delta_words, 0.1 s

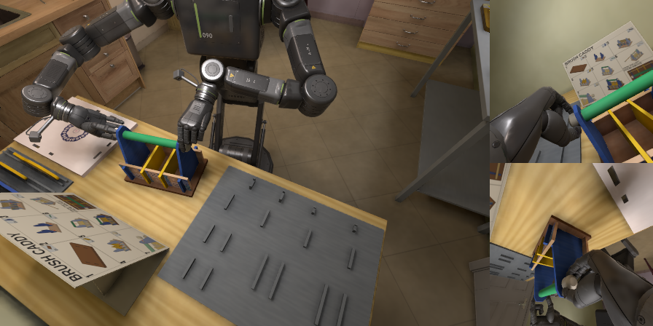R -413 543 494, 96 0 -28, 10 94 32, 20, tips 15 28 124, 21 63 126, 3 63 125, -12 57 121, -27 59 110. L -183 535 436, -25 90 -36, 24 42 88, 14, tips 15 -25 124, 15 -64 125, 7 -45 63, -10 -43 56, -22 -42 51. Base. Camera 720, -1 82 57, 100 1 0

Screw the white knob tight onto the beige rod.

R right 1 down 1 tipaway 21 ccw 1 tipright 6 close 14t504529489i499483494m501493497r500500500l500501500 L near 1 close 14t501480494i503521492m500500500r500500500l500500500 B500500500
